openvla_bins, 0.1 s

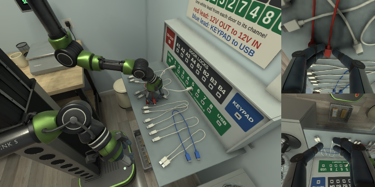R -44 201 476, 37 45 82, -50 -65 58, 23, tips 0 -21 146, 12 20 147, -12 20 147. L 81 40 796, 5 77 64, 98 -16 10, 19, tips 0 19 145, 12 -16 146, -12 -18 147. Base. Camera 657, -5 -64 -76

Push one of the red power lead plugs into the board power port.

128 128 128 128 128 128 47 128 128 128 128 128 128 128 128 128 128 128 128 128 128 128 45 128 128 128 128 128 128 128 128 128 128 128 128
